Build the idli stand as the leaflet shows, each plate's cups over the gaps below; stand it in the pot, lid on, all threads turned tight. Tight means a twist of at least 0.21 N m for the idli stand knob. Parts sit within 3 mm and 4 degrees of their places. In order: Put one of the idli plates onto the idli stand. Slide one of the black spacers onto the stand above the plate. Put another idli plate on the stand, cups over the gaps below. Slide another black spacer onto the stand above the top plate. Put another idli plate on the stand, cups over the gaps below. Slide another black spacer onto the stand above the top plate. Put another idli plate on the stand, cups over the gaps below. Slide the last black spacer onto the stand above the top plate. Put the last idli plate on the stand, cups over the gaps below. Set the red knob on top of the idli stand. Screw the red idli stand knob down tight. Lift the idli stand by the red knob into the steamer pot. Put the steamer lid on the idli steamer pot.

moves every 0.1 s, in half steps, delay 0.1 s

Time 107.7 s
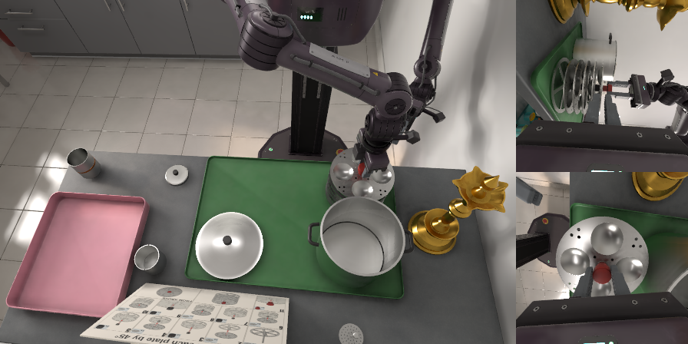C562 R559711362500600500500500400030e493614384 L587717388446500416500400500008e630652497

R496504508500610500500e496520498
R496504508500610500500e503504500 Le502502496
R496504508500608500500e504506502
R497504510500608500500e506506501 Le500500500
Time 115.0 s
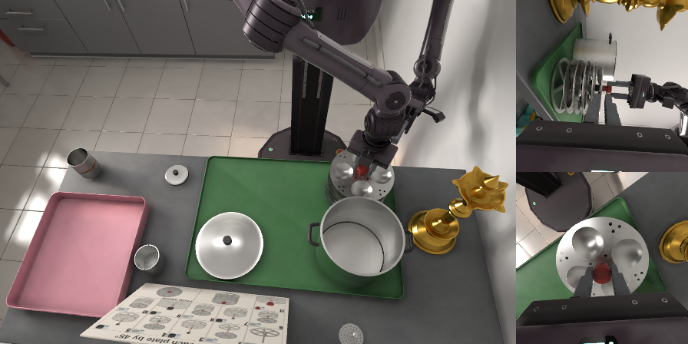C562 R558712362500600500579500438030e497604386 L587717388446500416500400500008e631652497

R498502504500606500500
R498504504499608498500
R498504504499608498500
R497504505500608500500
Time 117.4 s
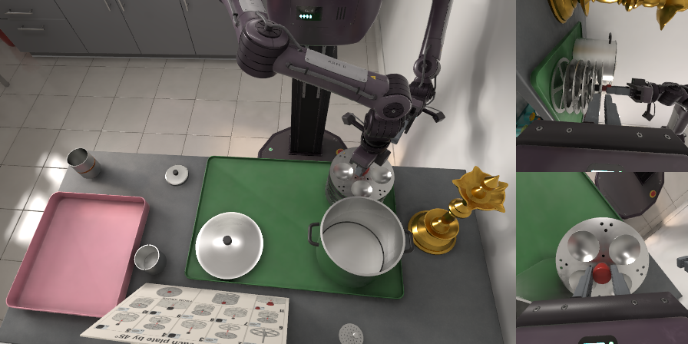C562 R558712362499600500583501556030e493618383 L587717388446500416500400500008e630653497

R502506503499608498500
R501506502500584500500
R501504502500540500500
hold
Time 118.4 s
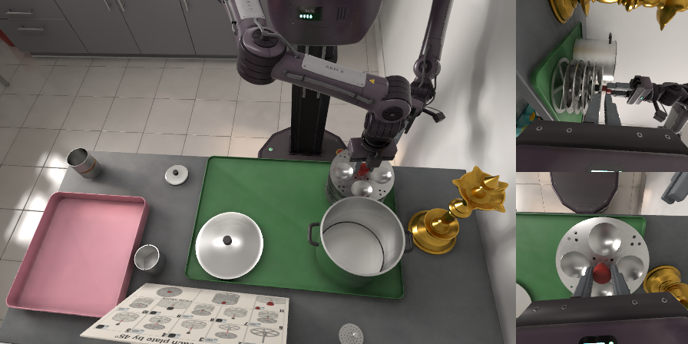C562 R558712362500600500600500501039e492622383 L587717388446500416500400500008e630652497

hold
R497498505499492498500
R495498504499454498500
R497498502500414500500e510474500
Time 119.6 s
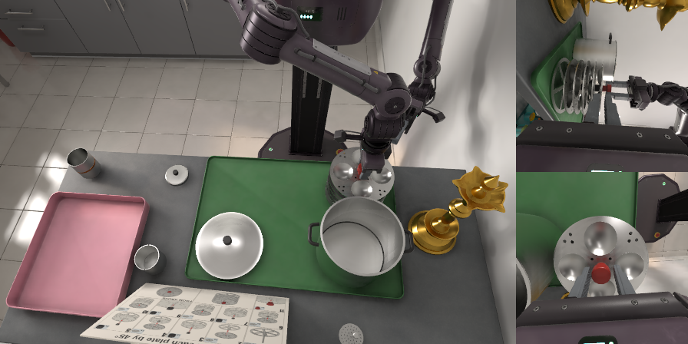C562 R558712362499600500489500599040e496609385 L587717388446500416500400500008e630652497

R498498501499394498500e500500500
R497498502500394500500e503504500
R498498504500392500500e503502500
R500498503500392500500e503502500
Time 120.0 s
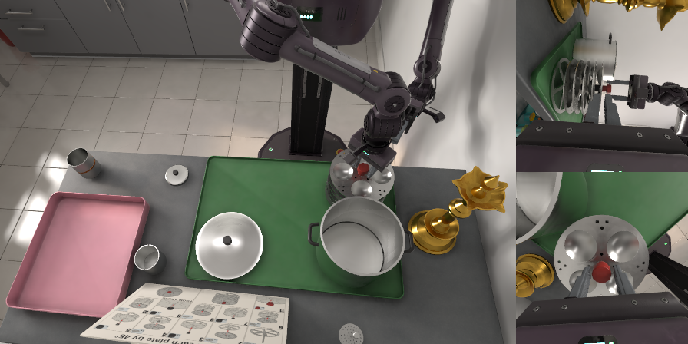C562 R558712362500600500420500559040e496609385 L587717388446500416500400500008e630652497

R500498503500392500500e503502500
R498500501500392500500e503502500
R497498502500392500500e500502500
R497498502499394498500e500500500
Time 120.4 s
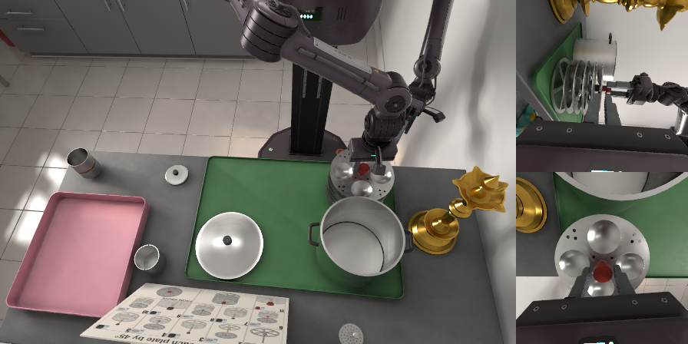C562 R558712362500600500402500481040e496609385 L587717388446500416500400500008e630652497

R498498501499394498500e500500500
R498498501500392500500e503502500
R500498503500392500500e504498502
R498498501500392500500e504496502
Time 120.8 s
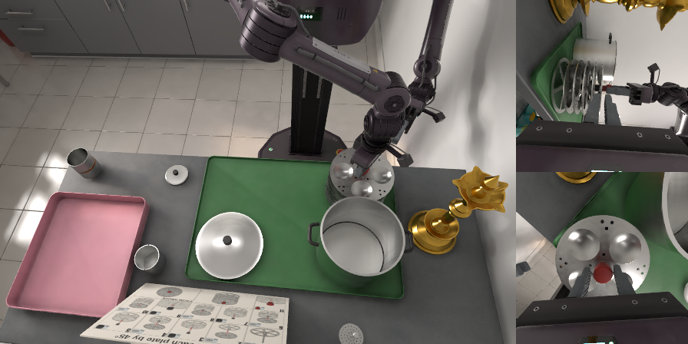C562 R558712362500600500447500415040e496608385 L587717388446500416500400500008e630652497

R497498502500392500500e503502500
R498498504500394500500e503502500
R498498504500394500500e503502500
R500498503500392500500e503502500
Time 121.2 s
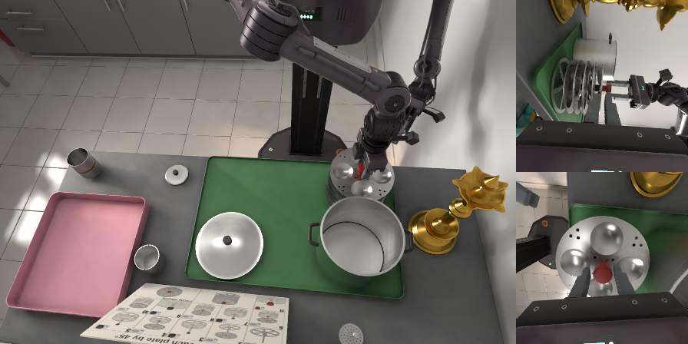C562 R558712362500600500526500403040e496608385 L587717388446500416500400500008e630652497

R498498501502392499500
R497498502500400500500
R497498502500438500500
hold
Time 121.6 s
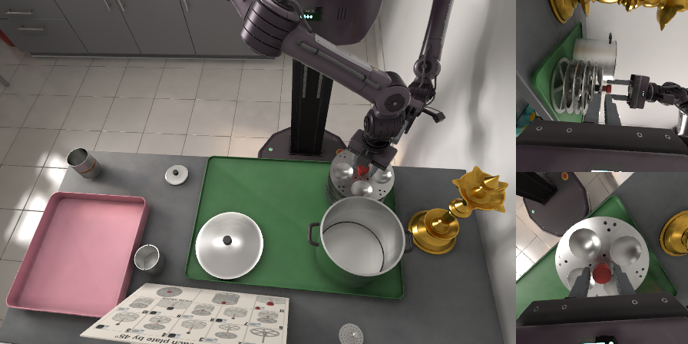C562 R558712362500600500585500448040e497605386 L587717388446500416500400500008e630652497

R498498501500498500500
R498500501500500500460
hold
hold
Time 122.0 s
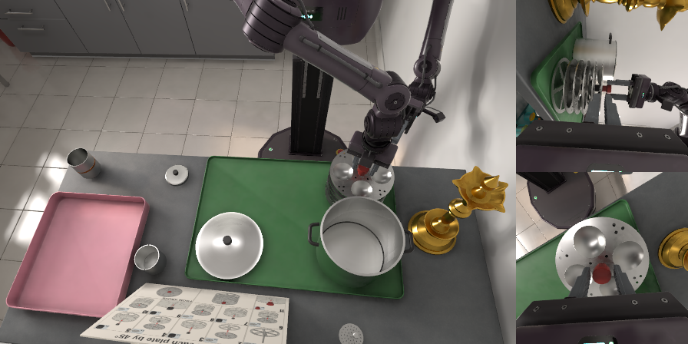C562 R558712362500600501587500451040e498605386 L587717388446500416500400500008e630652497

hold
hold
hold
R500498503499508498500
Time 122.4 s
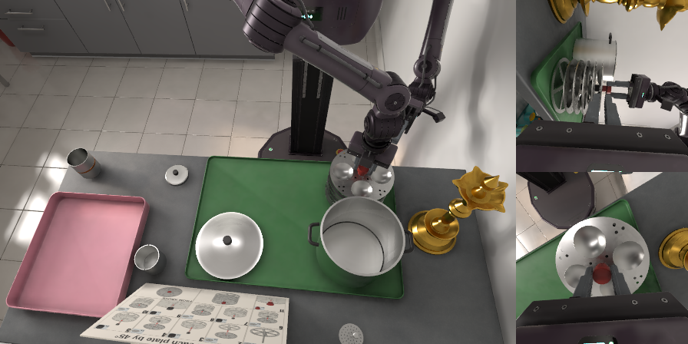C562 R558712362500600501587501451030e498605386 L587717388446500416500400500008e630652497

R500498503499546498500
R500500503500586500500
R500500503499604498500
R498500504499608498500
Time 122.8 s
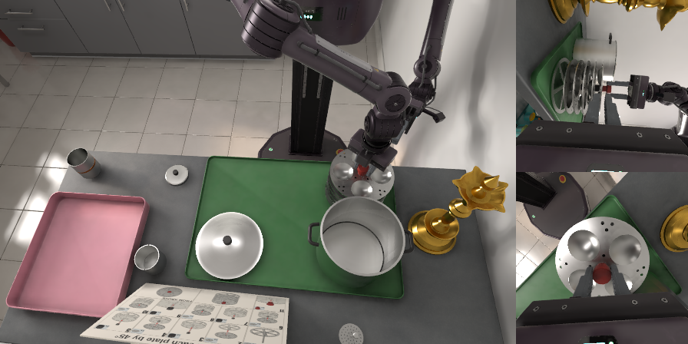C562 R558712362500600501566501425030e496608385 L587717388446500416500400500008e630652497

R498502504500610500500
R498502504500608500500
R497502505498608501500
R497504505500608500500e496524498 Le500502500
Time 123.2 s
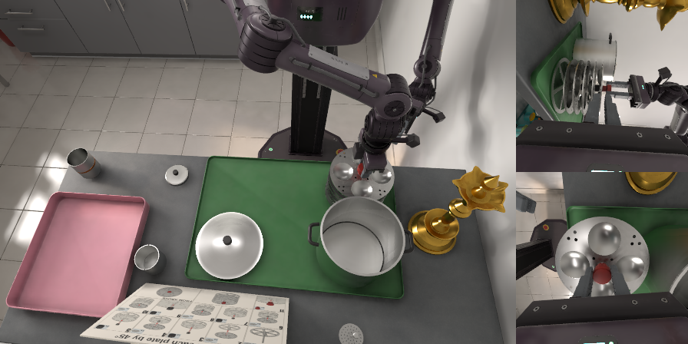C562 R559712362500600500480500402030e493617383 L587717388446500416500400500008e630652497

R497504505500608500500e498516497
R498504507498608501500e502508503
R498504507498610501500e504506502
R498504507500608500500e507502502 Le500502500
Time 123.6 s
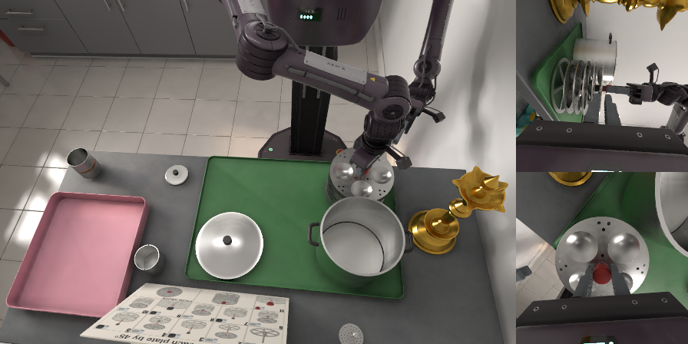C562 R558712362500600500420500440030e492618383 L587717388446500416500400500008e630652497

R499504508501608502500e508500501
R499504508501608502500e508502501
R501504507501608502500e510506503
R502504509501608502500e508504501 Le500502497
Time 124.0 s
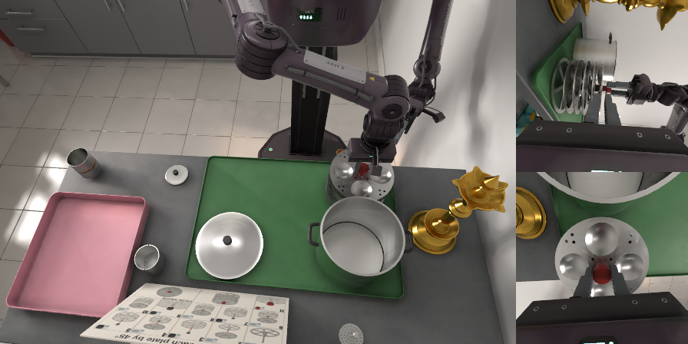C562 R558712361500600499404500528030e492618383 L587716388446500416500400500008e630652497

R502504509501608502500e508502501 Le500504500
R503504508503608500500e508504501
R503504508502608499500e504502502
R502504506502608499500e506506501 Le502500499
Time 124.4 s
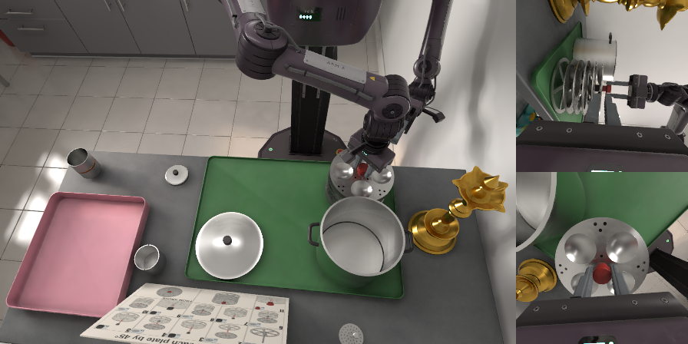C562 R558712362500600499446500584030e492618383 L586717388446500416500400500008e630652497

R504504505502608499500e504502499
R504504505502608499500e506500501
R504504505502608499500e503506500
R502504503502608499500e502504499
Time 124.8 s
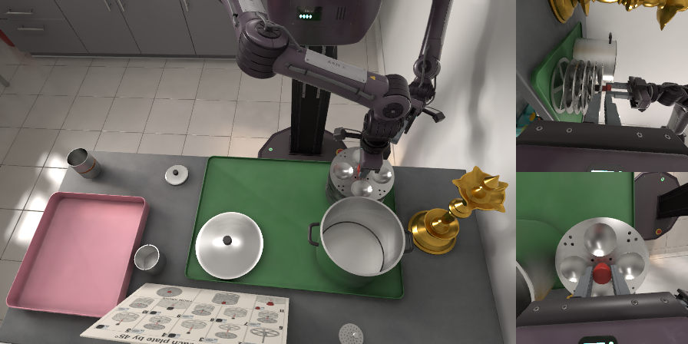C562 R558712362499600500525501597030e493618383 L587716388446500416500400500008e630652497

R502504503502608499500
R504504502499608498500e497522500
R503504500499608498500
R501504502499602498500
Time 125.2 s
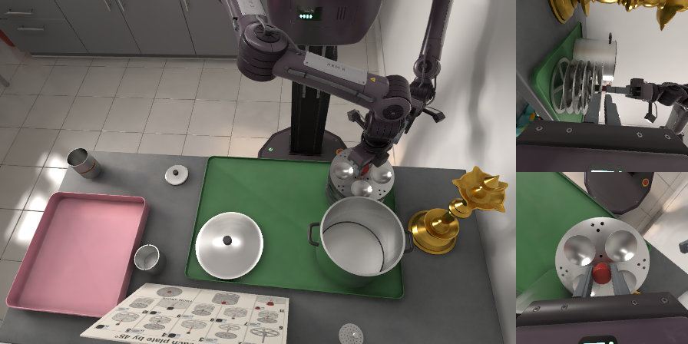C562 R558712362499600500592501539030e492622383 L587717388446500416500400500008e630652497

R501504502499564498500
hold
hold
hold
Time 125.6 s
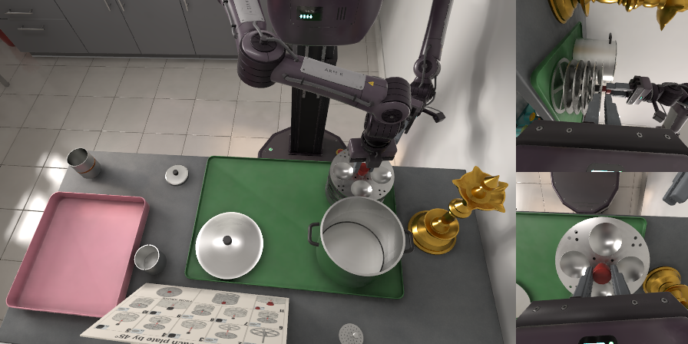C562 R558712362499600500600501501030e491624383 L587717388446500416500400500008e630652497

R500504500499500498510
hold
hold
hold
R498498504500476500500e506484501
